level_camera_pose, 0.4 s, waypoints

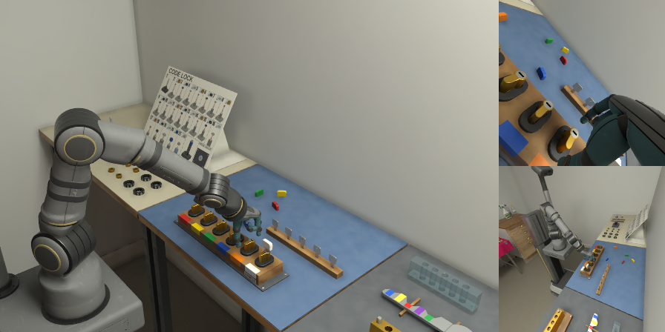R 2 744 1023, 3 100 0, 75 -2 67, 37, tips 12 6 104, 12 73 106, 5 37 55. Base. Camera 823, 0 47 88, 100 -1 0
R500686506503600500575498567037t500500500i500500500m500500500 B500500500

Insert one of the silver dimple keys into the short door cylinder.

R501676506503600500574498567037t500501500i501500500m500499507
